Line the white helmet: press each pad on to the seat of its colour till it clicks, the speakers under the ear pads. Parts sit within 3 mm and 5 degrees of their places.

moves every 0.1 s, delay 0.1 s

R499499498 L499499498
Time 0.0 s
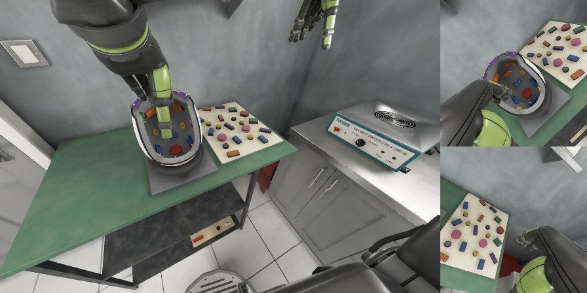C543 R555509359500600501476499597096t515488623i521606624m504606625r487607622l472604602e598498281 L474534310500600500524500403096t515512623i521394624m504394625r487393622l472396602e407498265

B503498505
B510494518
B520489535
B528485550
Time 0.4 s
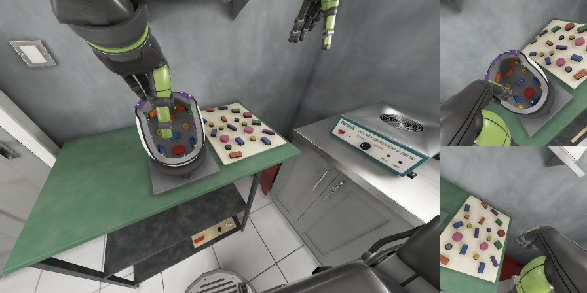C542 R555509360499600501476499597096t515488623i521606624m504606625r487607622l472604602e599499281 L474533311500600501524501403096t515512623i521394624m504394625r487393622l472396602e408498267

B535482560
B537481564
R498499501 B537481563
B532483557
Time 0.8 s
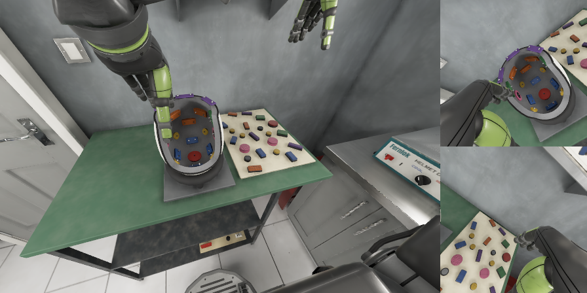C543 R555510360499600500476500597096t515488623i521606624m504606625r487607622l472604602e598498276 L474534310500600500524500403096t515512623i521394624m504394625r487393622l472396602e407498265

B525487545
B517491530
B507496513
hold
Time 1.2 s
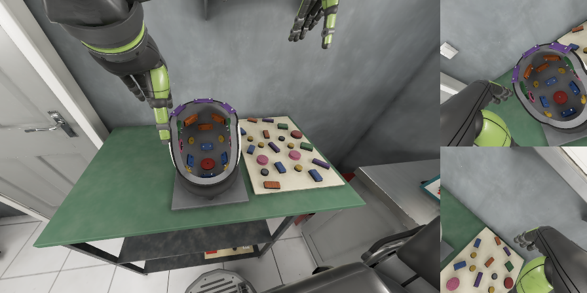C543 R554509358500600500476500597096t515488623i521606624m504606625r487607622l472604602e598498278 L474534309501600500524500403096t515512623i521394624m504394625r487393622l472396602e407498263

hold
L500499499
hold
hold
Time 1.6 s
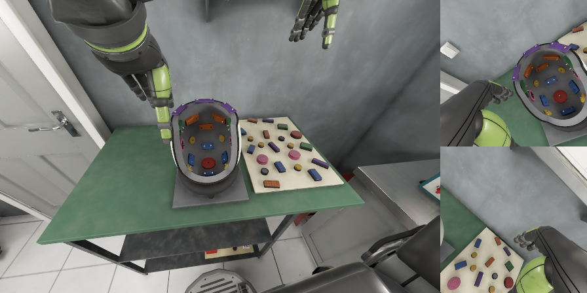C543 R555509359499600501476499597096t515488623i521606624m504606625r487607622l472604602e598498282 L474533310500600501524501403096t515512623i521394624m504394625r487393622l472396602e407498266

hold
hold
hold
hold
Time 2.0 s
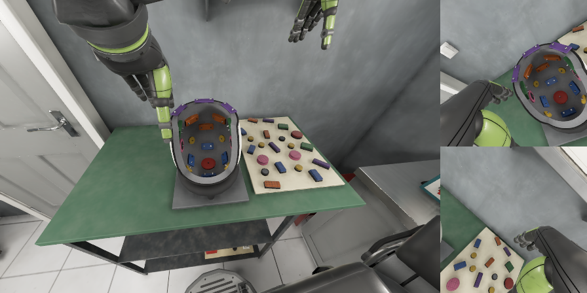C543 R555510359500600500476500597096t515488623i521606624m504606625r487607622l472604602e598498281 L474534310500600500524500403096t515512623i521394624m504394625r487393622l472396602e408498265

hold
Ri499500500m500495500r500499500
Ri497500500m500471496r500482501l500495503
Ri495500500m501446477r501452490l503467506
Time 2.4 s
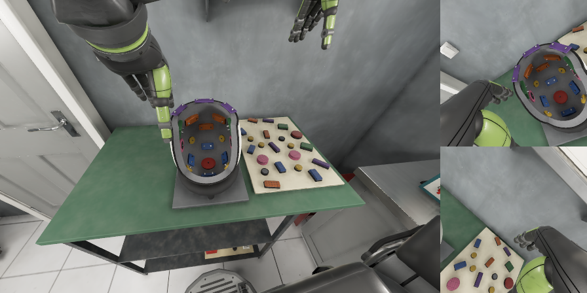C543 R555509359499600501476499597096t515488623i521606624m504603625r487606622l472604602e598498282 L474534310500600500524500403096t515512623i521394624m504394625r487393622l472396602e408498265

Ri495500500m502447460r502437461l507440489
Rm502468455r502455449l507442460
Rr501481459l502469454
Rm500499489l500494469
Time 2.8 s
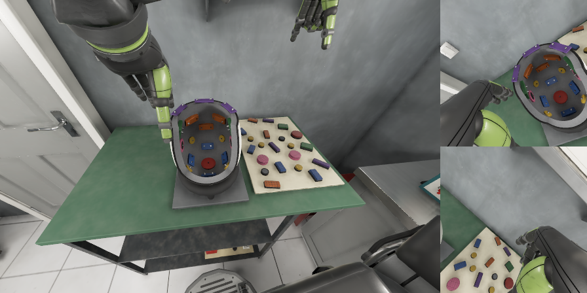C543 R555509359500600501476499597072t515488623i515605624m506545582r489540579l478539581e598498281 L474534310500600500524500403096t515512623i521394624m504394625r487393622l472396602e408498265

R499499499m500499496r501500496l501501489
Rr501500498l500501497
Rr501500498l501500498
Rr500500496 Li501500500r500505501
Lm501500500r500528499l501515506
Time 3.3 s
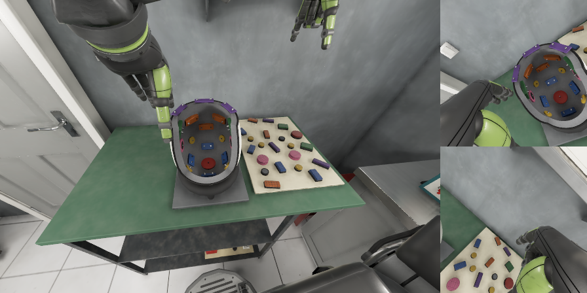C543 R555509360499600501476499597072t515488623i515605624m506543574r490540569l478539561e598498281 L474534310500600500524500403096t515512623i521394624m504394625r487393622l472396602e408498265

Li502500500m502500500r501560478l505546502
Lr502559452l507563478
Lr504535447l506548454
Ll503520458
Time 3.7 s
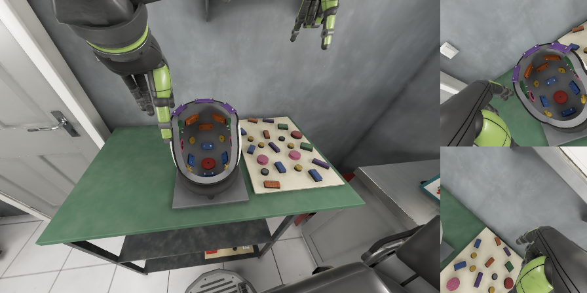C543 R555509359499600501476499597071t515488623i515605624m506543574r490540566l479539560e598498282 L474534310500600500524500403096t515512623i523395624m506394625r488451601l475442604e408498265

Lr500500488l501501479
Lr500500497l500499493
Ll500499497
Ll501500498
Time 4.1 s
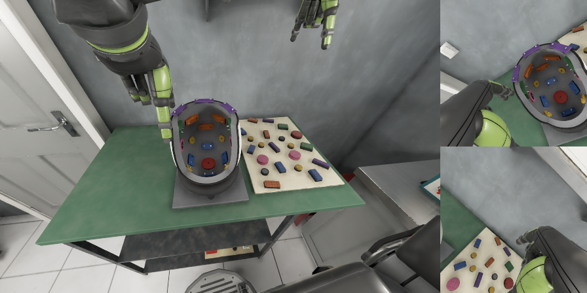C543 R555509359499600501476499597071t515488623i515605624m506543574r490540566l479539560e598498282 L474534310500600500524500403096t515512623i523394624m506394625r490460567l478461562e408498265

Ll501500499
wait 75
R500502498500504502500t500506502i500488502 Lt500499500i501501500m500501500
R502506497500508505500t500512502i500483502
R504510497500513509500t500511501i500484501
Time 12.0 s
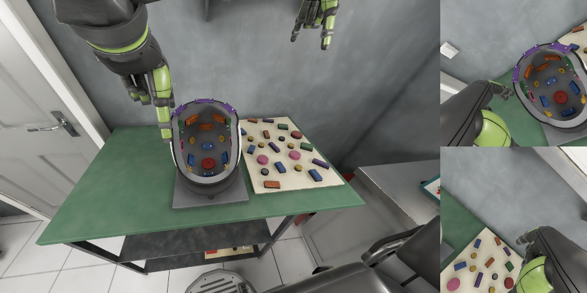C543 R555510359498600500479499598069t515489623i515603624m506543574r490540566l479539560e599498281 L474534310500600500524500403096t515512623i523395624m506394625r490460566l479461560e408498265

R506515497500517511500t500511500i500489500
R507520498500520515500t500509500i500489500
R508524498501523518500t500510500i500488500
R508527498501525521500t500511500i500489500
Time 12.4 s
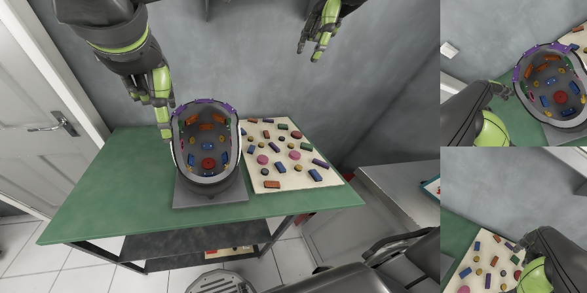C543 R557517359481598503503498600045t515503625i515584626m506543574r490540566l479539560e606503278 L474534310500600500524500403096t515511623i524396624m506395625r490460566l479461560e408498265

R508529498502525523500t500509500i500495500
R508531498503523525500t500509500i500497500
R508532499504520526500t500498500i500498500
R507533501505518528500t501512498i502484497m500500499r500501499l500501499
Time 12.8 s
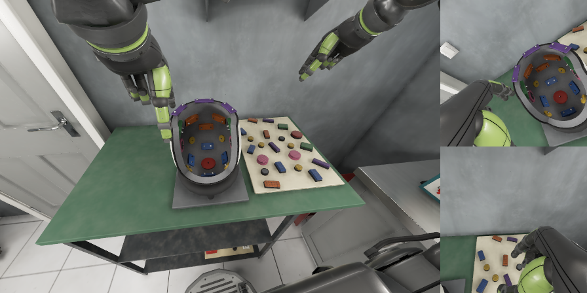C543 R559530360452586518539502592029t515515625i515574626m506543574r490540566l479539560e618517272 L474534310500600500524500403096t515511623i524396624m506395625r490460566l479461560e407498265

R504534502505516529500t500504500i500499500m500501500r500501500l500501500
R501532502505514530500t499505500
R500531503504513531500t499500500m500500501
R499529505503512531500l500499500e501563493
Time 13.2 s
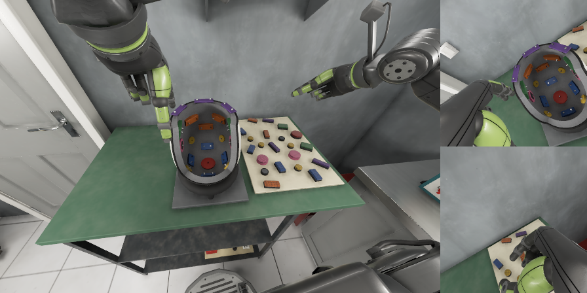C543 R561544362427556539556517581021t515521625i516570625m506544574r490541566l479540559e627545269 L474534310500600500524500403096t515511623i524396624m506395625r490460566l479461560e407498265

R497528507501512532500e498551490 L499499499500501500500t500490501i500507501m500506500
R496529508497511532500e495540493 L498500500499504501500t500483501i500516501m500512500
R493531510495509531500e493534496 L498501502498508502500t500484501m500512500
R490534515492509531500e492527502 L497502506497514504500t500487500i500512500m500512500
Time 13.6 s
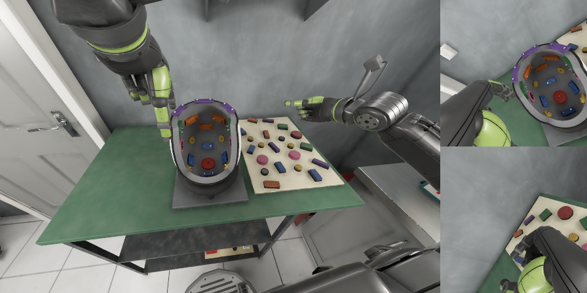C543 R559555366417516554555544571022t515521624i515573626m506543574r490541566l478539560e626568266 L474534311500600500521500402086t515503624i524403625m506400625r490460566l479461560e407499266

R488536521490510529500e486533511 L497503510496519505500t500493500i500511500m500512500
R484540528489509522500e474545523 L496505512495525506500t500493500i500505500m500512500
R478542533489507513500e461552532 L496505514495530507500t500495500i500505500m500505500
R473540536489505501500e456542538 L496505515496532507500t500496500i500503500m500505500
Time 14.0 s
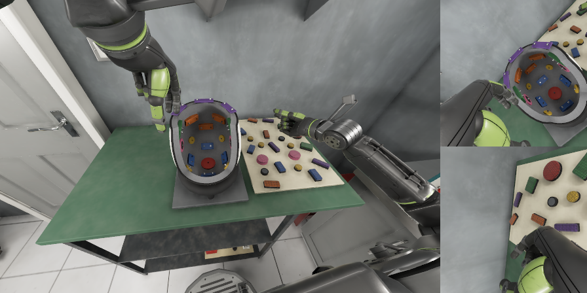C543 R555571376424490564539572557022t515521624i515573626m506543574r490541566l478539560e619585272 L473536315491599495493494400058t515490624i524418625m506416625r490460566l479461560e405503269

R473538538490504491500 L495506515497533506500t501488499i499507499m500505499r500500499l500500499
R474534538492501481500 L495506515499534506500t500499500i500501500m501502500r500499500
R476531536492499473500 L496505515500535506500
R480525532492497469500 L496505515502534506500r500500501
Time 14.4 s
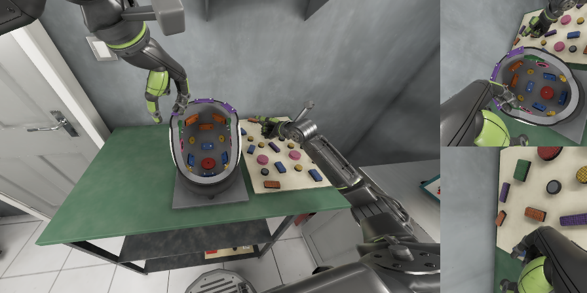C543 R543589394427507568549575544022t515521624i515573626m506543574r490541566l478539560e601596289 L471538322478598498447486416044t516481624i524423625m506422625r490460566l479461559e403512274

R483520528492494468500 L496506515503534505500e498516509
R485516523491492468500 L495505515504534504500
R487512519489491468500 L495505515506534504500
R489508515487491470500 L495506515507534504500
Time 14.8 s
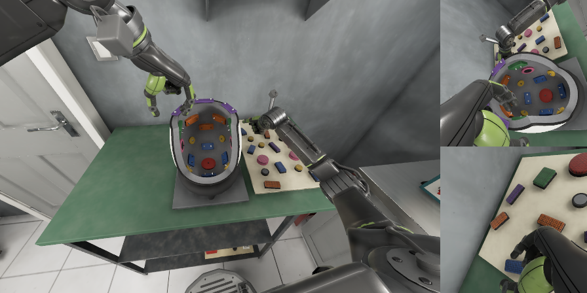C543 R535600407435548559576551542022t515521624i515573626m506543574r490541566l478539560e586590306 L469541330473595514414483453050t515486624i524421625m507420625r490460567l479461559e402520279

R490505512485492472500 L495505516508534504500
R492503508483493474500 L495505516510533503500
R494500505483494476500 L495505516511532503500e501514506
R496498502485496479500 L494505515511531503500e501513505
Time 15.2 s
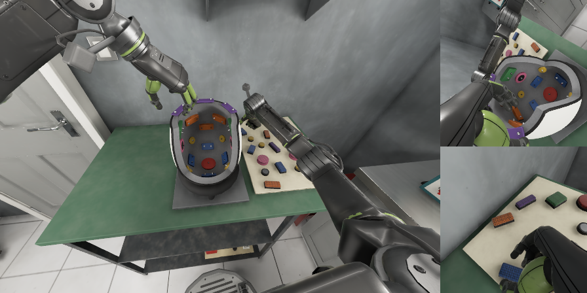C543 R532605412458583536586525544022t515521624i515573626m506543574r490541566l478539560e569578319 L468544339481591538402480499050t515486624i524420625m507420625r490460567l479461559e402528282

R497497500488498483500 L495504514511528502500e501514505
R499496499491500487500 L496504513511524501500e501513505
R500498498494500490500 L497504511509519501500
R500504497497500494500 L498506509506511501500
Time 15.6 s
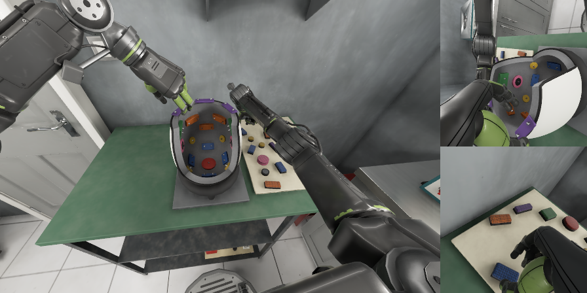C543 R531605412481597517589510544022t515521624i515573626m506543574r490541566l478539560e552566324 L467546347499582557410474536050t515486624i524420625m507420625r490460567l479461559e403533284

R501509497499500498500 L500507507503505500500
R501507498 L501505503
R501502498500500500500
hold
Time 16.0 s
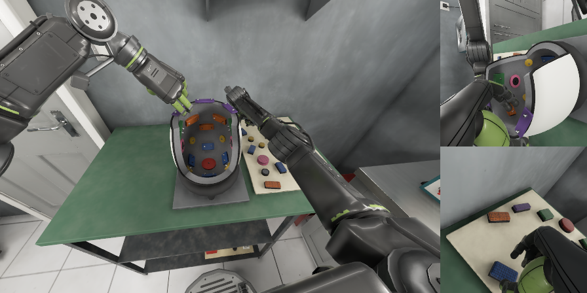C543 R531608412486598513590507544022t515521624i515573626m506543574r490541566l478539560e548566324 L466549350505579561415472544050t515486624i524420625m507420625r490460567l479461559e403536285

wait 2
R500499498
L500498498
hold
L500498498
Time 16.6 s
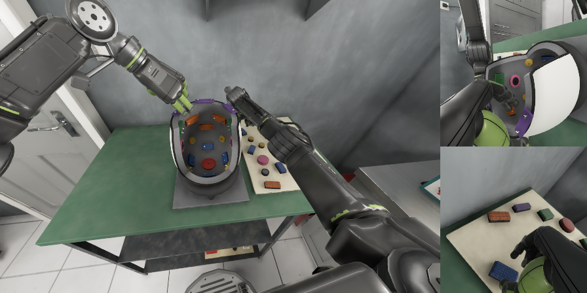C543 R531609412486598513590507544022t515521624i515573626m506543574r490541566l478539560e548566324 L466549350505579561415472544050t515486624i524420625m507420625r490460567l479461559e403536285

hold
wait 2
R499501500500501500500 L501504503t500495500i500502500m499502500r500500499
R498503502 L501510508t501482497i499509499m499508498r500500497l500499499
R498506500 L500513510t500492499i499504499m500504499r500500499l500499500
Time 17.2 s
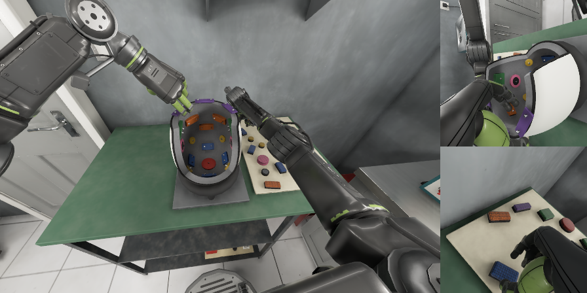C543 R531609413486598513590507543022t515521624i515573626m506543574r490541566l478539560e546565324 L467549351505579561414472544049t515485624i524421625m507421625r490460566l479461559e403537286

R500509498 L500514510t501480496i499511499m500511498r500499498l500499498
R501510497 L501512508t499509502i500497501m500498502r500500501l500500501
R500509498i499499500 L501510507m500497501
R500507497t500507499i500492498m500500499r500500499 L501508505
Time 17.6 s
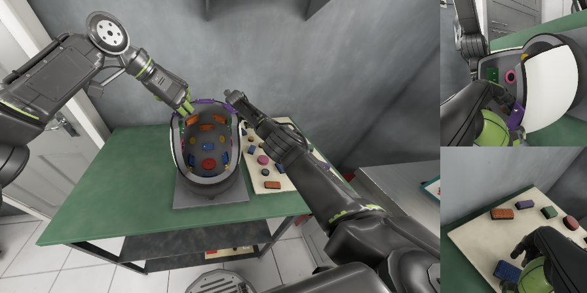C543 R531613413486598513590507543022t515521624i515573626m506543574r490541566l478539560e544566323 L467555356505579561415472544024t516469622i523430625m506430624r490459564l478460558e405540287

R500505497t500504500i500495500m500501500r500499500 L500506504r500500501
Rt500504500i500495500m500501500 L500503502
Rt500502501m500500501r500500501 L500501500t500493500i500506500m500505501
Rt500503500 L500500499
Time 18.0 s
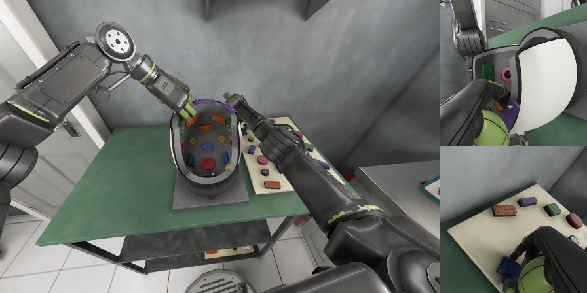C543 R531616413486598513590507543015t515525624i515568625m506544574r490540566l478539559e543566323 L467558358505579561415472544043t515482625i523424626m506424625r490460566l478461559e406541288

Rt501511498i502488497m500500499r500500499 Li500506500m500505500
Rt503529489i505470488m500500497r500500497l501501498 Lt500494500i500506500m500506500
Rt505540480i508459478 Lt500495500i500506500m500506500
Rt504535485i506465483m500500497r500500497l501501497 Lt500495500i500506500m500506500
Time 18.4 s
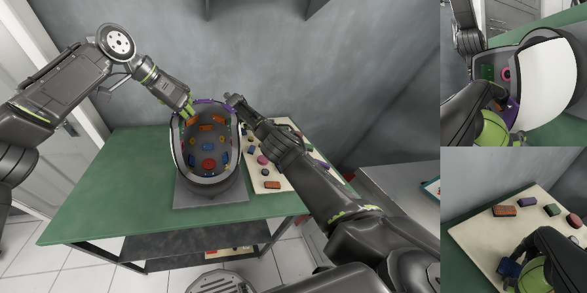C543 R531616413486598513590507543012t515528624i516565625m506544573r490540565l479539559e543566323 L467559358505579561415472544029t515475625i523431626m506430626r490460566l478461560e406542288

Rt503531487i506467485m500500497r500500497 Lt500495500i500502500m500506500
Rt502527490i505471488m500500497l500500498 Lt500495499m500501499
Rt502520493i504477492m500500497r500500497l500500498
Rt501514496i502483495m500500497r500500497l500500498 Lt502479493i499513496m499511495r500500499l501500499
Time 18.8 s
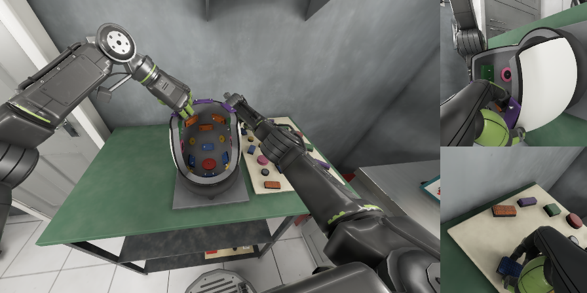C543 R531616413486598513590507543011t515529624i516565625m506544569r490540562l479540556e543566323 L467559358505579561415472544020t515470625i523435626m506435626r490460566l478461560e406542288

Rt501510498i500487497m500500497l500501498 Lt505461481i497523491m499522490r500500497l501500497
Rt501508498i499490497m500500497r500501497l500501498 Lt508450467i496530486m499529485
Rt502506499i501493498m500500497l500501498 Lr500500497
R500495497t502505499i501495499m500501498r499501499 Lr500500497l500500498
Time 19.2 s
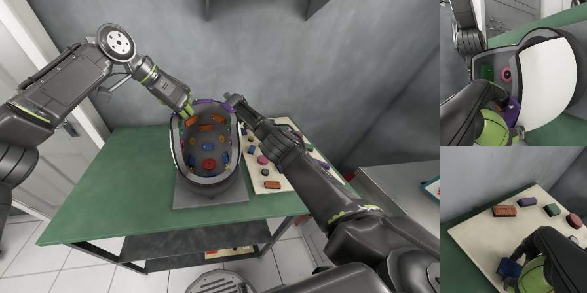C543 R531616413486598513590507543013t514527624i515565625m506544566r491540559l479541553e543566323 L467559358505579561415472544015t515467624i523437625m506437625r490460564l479460557e406542288

R500491497t501506499i501494499m500501500r499501500 Li497529486l500500498
R501487497t500511497i501490497 Lr500500497l500500498
R501485497t500514496i502486496r500502499 Lr500500497l501499498
R500489497t501513497i502487496m500500499
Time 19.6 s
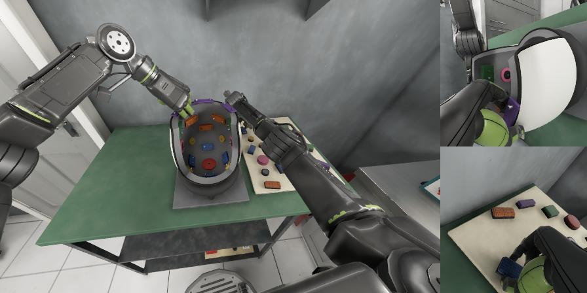C543 R531613413486598513590507543013t515526624i515565626m507545564r490541558l478541552e544565323 L467559358505579561415472544015t514466624i522437625m505436625r490460561l479460555e406542288

Rt501515496i502485495l500501499 Lr500499497l500499498
Rt502517496i503483495
Rm500500499r500500499
Lr499499499l500499499
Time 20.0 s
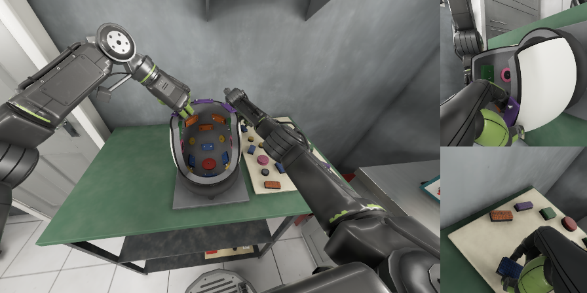C543 R531611413486598513590507543012t515527624i515565625m507545563r490543557l478542551e544565324 L467559358505579561415472544015t514466624i522437625m505436625r491459557l479459552e406542288

Rt501515496i502484495
Rt501512497i501487496
Rt501509497i501490497 Lr500498499l500500499
R501498497t501508498i501491498
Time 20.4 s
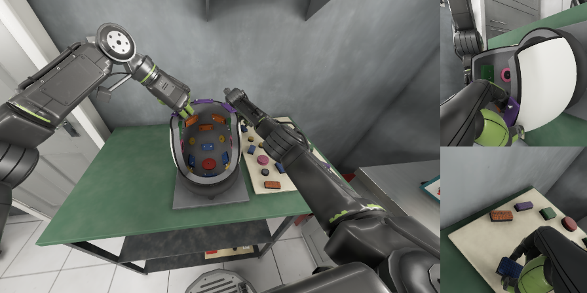C543 R531611413486598513590507543012t515527624i515565625m507545563r490543556l478542551e544565324 L467559358505579561415472544015t514466624i522437625m505436625r490459557l478458552e406542288

R501497495t501507498i501493498m500500501
Rt501510498i501490498r500500501
Rt501514497i502486496
Rt501516496i502485495
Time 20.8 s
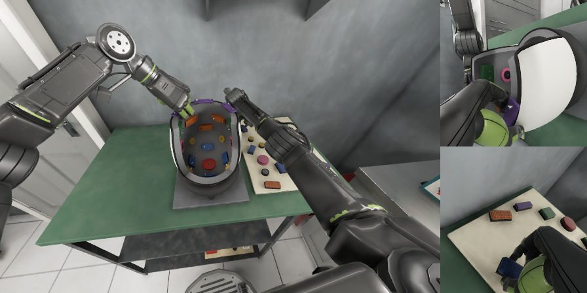C543 R531610413486598513590507543013t515527624i515565625m507545563r490543556l478542551e546565324 L467559358505579561415472544015t514466624i522437625m505436625r490457556l478458551e406542288

Rt501514497i502486496m500500499r500500499
R500496498t501510498i502490497
R499488497500499500500t501509498 L501499498
R497480496500498501500t501509498i501491498 L501500498
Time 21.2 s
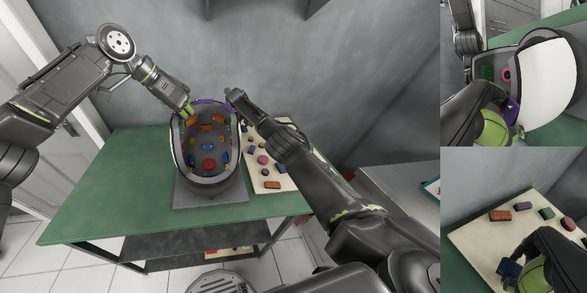C543 R531610413486598513590507543013t515527624i515565625m507545563r490543556l478542551e546565324 L467559358505579561415472544015t514466624i522437625m505436625r490457556l478458551e406542288

R495473493501494502500t500508498i500492498 L501500498
R491469490502490502500t501509498i501491498e523498500 L502501497
R488466486505487501500i501491498 L503501497
R485461484507485500500t501508498i501492498m500500501 L503501497
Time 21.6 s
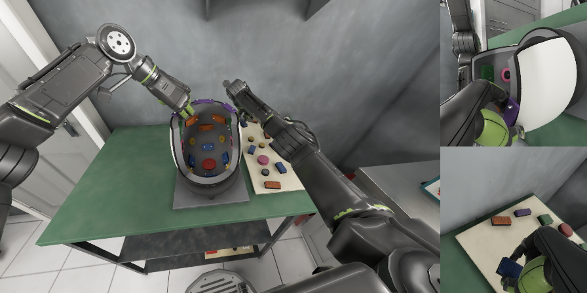C543 R528599410483598514586507551013t515527624i515565626m507545563r490543556l478542551e553564324 L467559358505579561415472544015t514467624i522437625m505437625r490457556l478458551e406542288

R483458481510484499500t501507498r500500501
R482456479513483497500t500506499i501493499m500500502l501499501
R481455476516482495500m500500502r500500502 Lt508450467i497527487m500525486
R479453474519482493500t500510498i501491497r500500501e520494497
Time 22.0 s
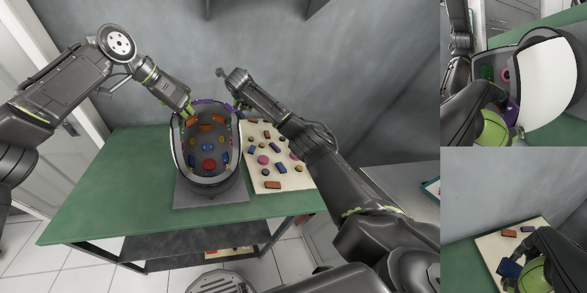C543 R521581403482595525571495570013t515526624i515565626m507544563r490543557l478542551e564565323 L468559358505579561414472543015t514468624i522438625m505438625r490457556l478458551e406542288

R477452470522483492500t501508498i501492497m499500500r499500500
R476453468524484492500t501506499i501494498 L502501497
R475456466524485492500m500500501r500500501l500500501
R475460465523486492500t501511498i502490498 L502501497500501501500
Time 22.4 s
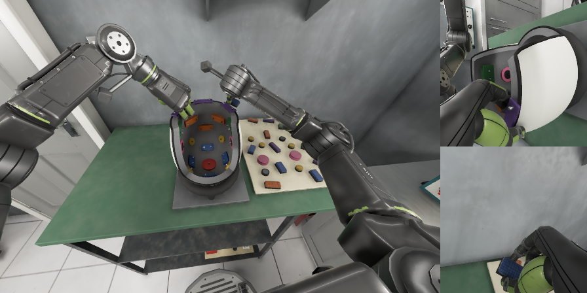C543 R511560392484585551549463579013t515526624i515565625m506544564r490542557l479541552e572562321 L468559358505579561414472543015t515468624i525439625m507438625r490457556l478458551e406542288

R476469465521487492500t501517495i502484495m500500501r501500500e503492500
R477476465519488492500m500500499r500500499l500500499 Le501498500
R477485464516488491500t501514496i502485496r499500498
R476493463514488491500t501511497i502487497m500501498r499501498l500501498
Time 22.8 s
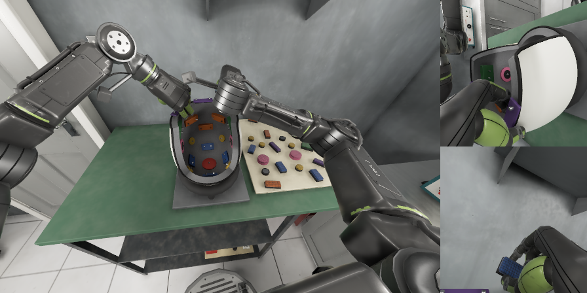C543 R500545377481567572527433569012t515528624i515565625m506544565r490542558l478541553e575559321 L468559358504579562414471543015t515468624i525439625m507439625r490457556l478458551e406541288

R476506464510488491500t501510497i502488497
R479517468506489490500t501509498i502490497
R483526475502491491500t501507499i501492498e498507500
R487532482499494493500i501493498l501500501
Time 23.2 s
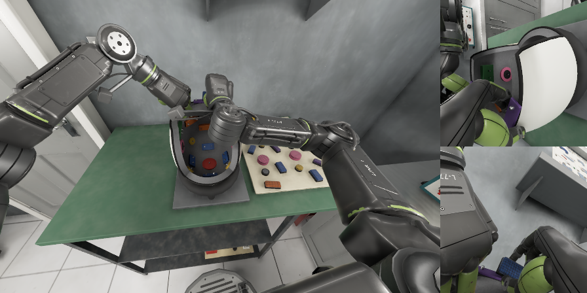C543 R490547363477557579505420560013t515527624i515565626m506545563r490543556l478542551e573561322 L468559358504579562414471543015t516468624i525439625m507439625r490457556l478458551e406541288

R491536487496496494500t501511498i501490498
R494538491494497495500t501511497
R497540494493498496500t501509498i501492498e502514497
R499542496492498497500t500507498i501493498
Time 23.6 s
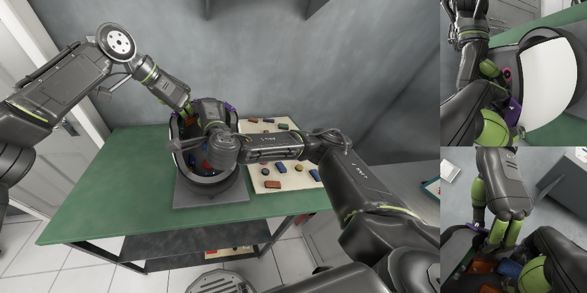C543 R485563357478563574493423563013t515527624i515565626m506545563r490543556l478542551e572566321 L468558358504579562414471543015t516468624i525439625m507439625r490457556l478458551e406541288

R501543499491499498500t500505499i501494498m500499502r500499501l500499501
R503543500491499499500t500504499i500495499m500499503r500499502l500499502 Lt507449466m498523487
R504539501492500500500m500499504r500499503e507513494
R504532502493500500500t501509498i501491498m500500502
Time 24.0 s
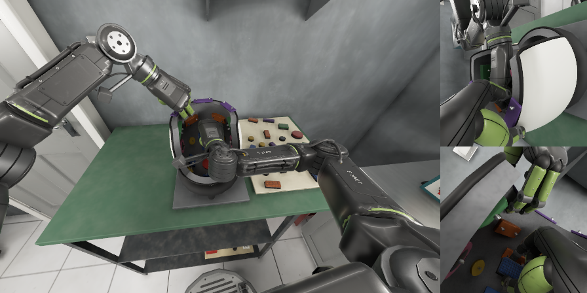C543 R485583356478573565489432573013t515526624i515565626m506544565r490542557l478541552e574574318 L468559358504579562414471543015t516468624i525439625m507439625r490457556l478458551e406541288

R503522503496500500500t501510498i502489497m500500499r500500499l501500500
R502515503498500500500t501509498i502490497m500501498l501500499
R501506501t500508498i501492498
hold
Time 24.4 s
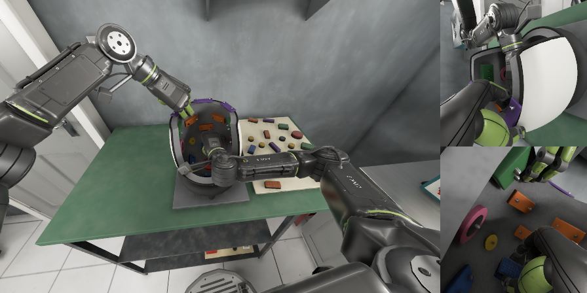C543 R486595358478577560489437577013t515527624i515565626m506544565r490542558l479541553e576578316 L468559358504579562414471543015t516468624i525439625m507438625r490457556l478458551e406541288

Rt501511497i501489497m500500499r500501499l500501499
Rt501512497i501488497r500501498
Rm500500499
Ri502488497m500500499l500500499
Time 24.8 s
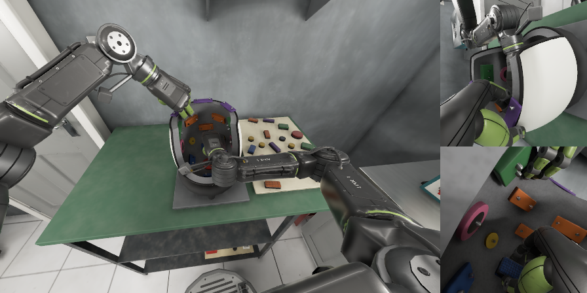C543 R486595358478577559489438577013t515527624i515565626m506545564r490543557l478542552e576578316 L468559358504579562414471543015t516468624i525439625m507438625r490457556l478458551e406541288

R501499500t501511498i502489497
Rt501509498i502490497
Ri501491498
Rt501507498i501493498r500500501l501500501
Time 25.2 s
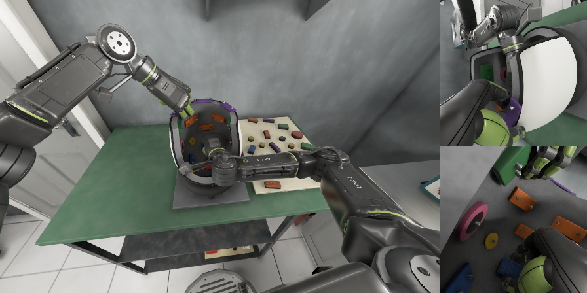C543 R486595358478577560489437577013t515527624i515565626m507545563r490543556l478542551e576578316 L467559358504579562414471543015t516468624i525439625m507439625r490457556l478458551e406541288

Rt501507499m500500501
Rt501506499m500500502r500499502l501499502
R501498500501501500500t501509498i501491498
R502498500503501499500t501513497i501489497
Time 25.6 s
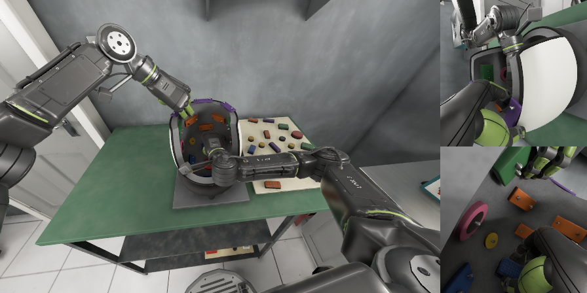C543 R486595358478577560489437577013t515526624i515565625m507545564r490542558l479541552e576578316 L467559358504579562414471543015t516468624i525439625m507439625r490457556l478458551e406541288

R501500500503501499500m500500499r500501499l500501499
R501501501t501512497r500501498
R500501501t501511497m500500498
R501501501t501510498i502490498l500500499
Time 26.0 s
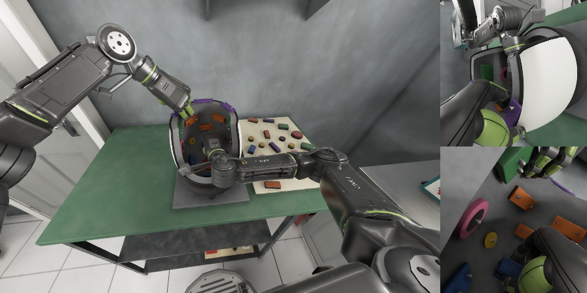C543 R486596359480576562489435576013t515527624i515565625m507545564r490543557l478542552e576579316 L468559358504579562414471543015t516468624i525439625m507439625r490457556l478458551e406541288

R500502501t500509498
R501502502i501491498
R500502502t501507499i501492498m500500501
R501502502t501506499i501494498m500500502r500500501l501500501
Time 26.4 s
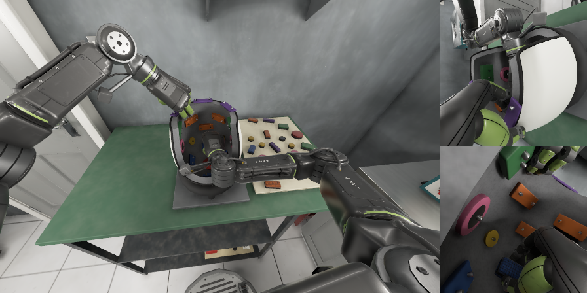C543 R486597360480576562489435576013t515527624i515565626m507545563r490543556l478542551e576579316 L468559358504579562414471543015t516468624i525439625m507438625r490457556l478458551e406541288

R501502501t501505499i501495499m500500503r500499502l501499502
R501502501t500504499i500496499m500499504r500499503l501499503 Lm497523488
Rt500508498i500493498r500499503
Rt500511497i501489497m500500501r500500501l500500501
